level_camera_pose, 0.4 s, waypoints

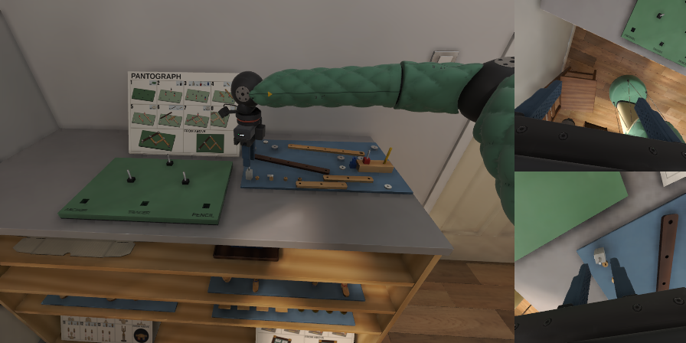R -24 384 625, 0 100 0, 31 0 95, 31. L -591 -19 335, 0 100 0, 99 0 11, 110. Base. Head -6 34. Camera 466, 0 57 82, 100 0 0
R494596406500600500531500595031 L352495334500600500599500511110 B500500500 E500500

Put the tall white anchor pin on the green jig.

R494608406500600500531500595031
